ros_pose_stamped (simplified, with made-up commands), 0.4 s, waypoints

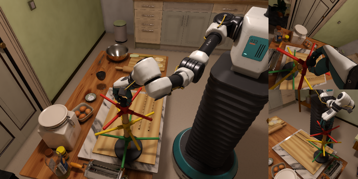R 617 -345 1175, 0 0 -100, 1 -100 0, 25, tips 14 25 125, 24 66 126, 6 65 125, -10 42 56, -22 42 51. Base. Camera 973 15 1712, -56 -47 -69, -62 78 -3
pose: {position: {x: 0.6171, y: -0.3453, z: 1.1752}, orientation: {x: -1.000, y: -0.003, z: 0.001, w: 0.000}}
gripper: {position: 0.0254}
thumb: {thumb_x: 0.0143, thumb_y: 0.0253, thumb_z: 0.1247}
index: {index_x: 0.0235, index_y: 0.0661, index_z: 0.1256}
middle: {middle_x: 0.0058, middle_y: 0.0654, middle_z: 0.1253}
ring: {ring_x: -0.0099, ring_y: 0.0421, ring_z: 0.0559}
little: {little_x: -0.0220, little_y: 0.0420, little_z: 0.0506}
base: {forward: 0.0000, left: 0.0000, turn_left: 0.000}

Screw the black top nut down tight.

pose: {position: {x: 0.6186, y: -0.3456, z: 1.1749}, orientation: {x: -0.948, y: -0.319, z: 0.003, w: 0.001}}
gripper: {position: 0.0341}
thumb: {thumb_x: 0.0143, thumb_y: 0.0213, thumb_z: 0.1246}
index: {index_x: 0.0235, index_y: 0.0702, index_z: 0.1255}
middle: {middle_x: 0.0058, middle_y: 0.0694, middle_z: 0.1253}
ring: {ring_x: -0.0100, ring_y: 0.0420, ring_z: 0.0562}
little: {little_x: -0.0217, little_y: 0.0420, little_z: 0.0505}
base: {forward: 0.0001, left: 0.0000, turn_left: 0.000}
